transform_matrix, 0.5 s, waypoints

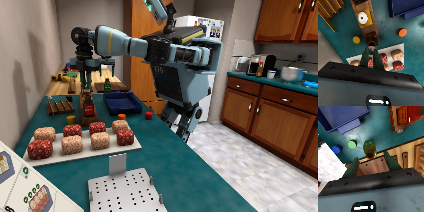R 341 -339 154, 1 -1 -100, 92 -39 2, 72. L 608 62 182, 0 -1 -100, -70 71 0, 13. Base. Camera 852 867 378, -61 -72 -32, -78 62 7
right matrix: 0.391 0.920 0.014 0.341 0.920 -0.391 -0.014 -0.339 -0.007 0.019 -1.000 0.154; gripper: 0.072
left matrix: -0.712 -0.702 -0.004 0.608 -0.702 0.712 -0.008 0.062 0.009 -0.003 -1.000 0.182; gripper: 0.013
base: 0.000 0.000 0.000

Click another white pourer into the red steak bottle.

right matrix: 0.391 0.920 0.014 0.341 0.920 -0.391 -0.014 -0.339 -0.008 0.019 -1.000 0.154
left matrix: -0.712 -0.702 -0.005 0.605 -0.702 0.712 -0.008 0.060 0.009 -0.002 -1.000 0.161; gripper: 0.008
